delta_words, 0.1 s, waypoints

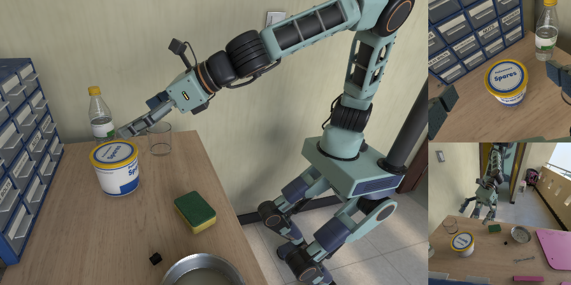R -167 249 490, -83 55 11, 14 0 99, 138. Camera 1343, 2 53 85, 100 -4 0

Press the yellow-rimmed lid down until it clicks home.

R right 8 up 3 tipaway 0
